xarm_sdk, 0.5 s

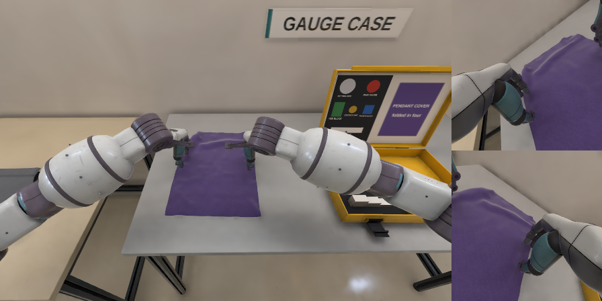R 716 -92 47, 3 -1 -100, 100 -4 3, 47, tips 22 24 153, 30 92 154, 6 92 154. L 726 167 49, 3 0 -100, -100 5 -3, 47, tips 21 -24 153, 29 -92 155, 6 -92 155. Base. Head 0 45. Camera 212 0 592, 71 0 -70, 0 -100 0
right.set_servo_cartesian([716.2, -91.7, 46.5, 178.4, 0.7, 87.7])
right.set_gripper_position(338)
right.move_thumb(21.5, 24.3, 153.2)
right.move_index(29.9, 92.0, 154.4)
right.move_middle(5.6, 91.9, 154.3)
left.set_servo_cartesian([726.1, 166.6, 48.5, -178.2, 0.3, -93.0])
left.set_gripper_position(337)
left.move_thumb(21.1, -24.2, 153.0)
left.move_index(29.5, -91.8, 154.6)
left.move_middle(5.6, -91.8, 154.6)
base.move(0.0, 0.0, 0.0)
head.move(0.0, 44.6)

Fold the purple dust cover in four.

right.set_servo_cartesian([717.3, -93.6, 14.9, 177.8, 0.7, 87.6])
right.set_gripper_position(337)
right.move_thumb(21.7, 24.1, 153.2)
right.move_index(30.6, 91.6, 154.4)
right.move_middle(5.6, 91.8, 154.3)
left.set_servo_cartesian([729.5, 163.9, 12.7, -178.1, 0.3, -93.7])
left.move_thumb(21.2, -23.9, 153.0)
left.move_index(29.5, -92.0, 154.7)
left.move_middle(5.7, -91.4, 154.7)
base.move(0.0, 0.1, 0.0)
